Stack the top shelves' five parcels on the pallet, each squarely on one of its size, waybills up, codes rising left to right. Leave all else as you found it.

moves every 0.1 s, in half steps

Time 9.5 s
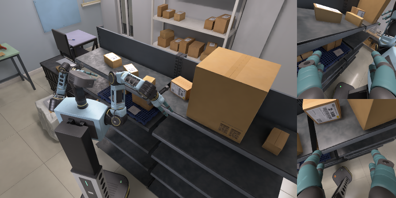C541 R522680447541582539552514416112t519434631i519566631m481566631r481434631e455657482 L396703542591539487498471404112t519566631i519434631m481434631r481566631e316752548

R499500498 L499500498
R503496501502508499500
R506492509504522499500
R510488515505534496500
R513486521505542496500
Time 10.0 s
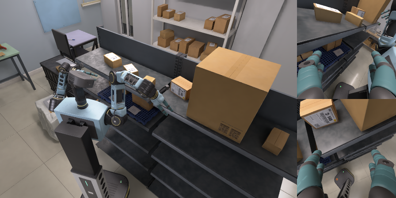C541 R523679448545581537544515412112t519434631i519566631m481566631r481434631e455659485 L396703542591539487498471404112t519566631i519434631m481434631r481566631e316752548

R516486524505546496500
R516486524505548496500
R517486521507548495500e496532555
R517484521506548493500e496534553
R515482522506548493500e497536551
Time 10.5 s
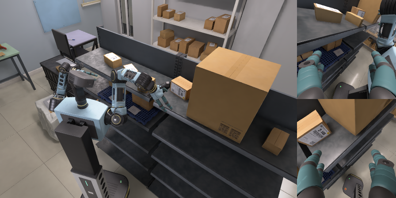C541 R527676453559578520510518402112t519434631i519566631m481566631r481434631e455665496 L396703542591539487498471404112t519566631i519434631m481434631r481566631e316752548

R513478521506548493500
R507468519507548491500 L499498496
R501456514510546487500
R492440507514542481500
R483422500517540478500
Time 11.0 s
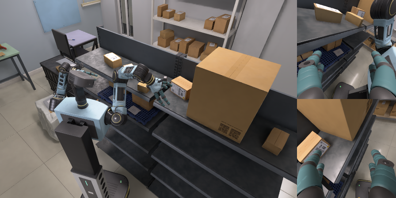C541 R528668457569572504480525405112t519434631i519566631m481566631r481434631e455671505 L396703542591539487499471404112t519566631i519434631m481434631r481566631e316752548

R473406491522534474500e506504504
R464392486525530471500e505494491
R458384482526524468500e497484482
R454380482528522467500e485476474
R450382483529522465500e478476472
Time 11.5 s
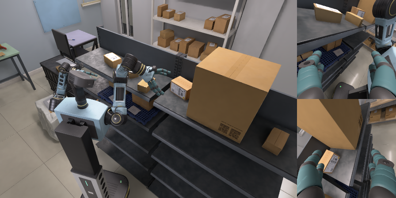C541 R521645455583556500469546417112t519434631i519566631m481566631r481434631e455670503 L396703542591539486498471404112t519566631i519434631m481434631r481566631e316752548

R448388489529522465500e477482479
R443398497527524465500e475494491
R441410509523526465500e483504507
R438426518519530467500e499520524
R438442529515534468500e506532536
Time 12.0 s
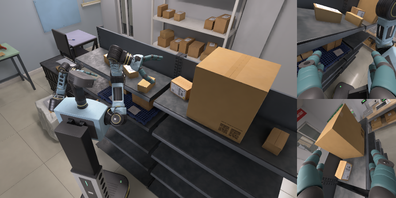C541 R509625456593535491469567433112t519434631i519566631m481566631r481434631e451668501 L395703542591539487498471404112t519566631i519434631m481434631r481566631e316752548

R439456537510538472500
R440468543507540474500e519548548
R437474547505542474500e526550548
R438478549502542473500
R441480547501538476500
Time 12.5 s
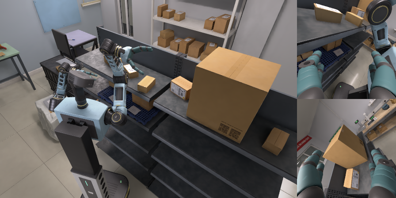C541 R497618464593519468465576445112t519434631i519566631m481566631r481434631e454677511 L396703542591539487498471404112t519566631i519434631m481434631r481566631e316752548

R448482542500534478500
R460486529500526483500
hold
R492498501
hold
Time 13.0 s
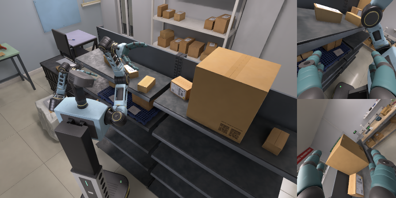C541 R489615470588508453465580450112t519434631i519566631m481566631r481434631e456683515 L395703542591539486498471404112t519566631i519434631m481434631r481566631e316752548

hold
hold
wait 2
R502500495
R503500492
hold
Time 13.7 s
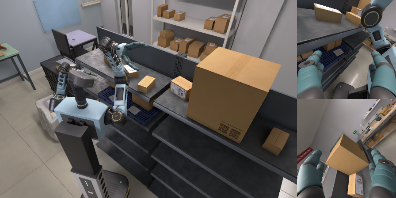C541 R489616470588509453465580450112t519434631i519566631m481566631r481434631e456683515 L396703542591539486498471404112t519566631i519434631m481434631r481566631e316752548

hold
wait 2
R500498496 L501498497
R500488496e500488500 L501488497e500490500
R500472496e500472500 L501472497e500474500
R502452495e499454498 L500452496e501454502
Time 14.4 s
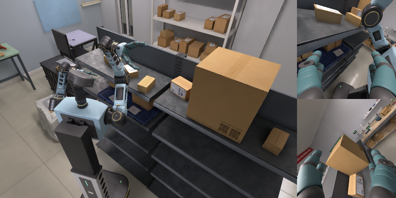C541 R489614470588509453465579450112t519434631i519566631m481566631r481434631e456681514 L396701542591539486498471404112t519566631i519434631m481434631r481566631e316750548

R502438495e500442496 L500438496e502440506
R502436495e500440496 L500436496e502438506
R500442496e499442498 L501440497e501442504
R501448497e501448502 L501446497e500448500
R501458497e501458508 L501458497e500458494
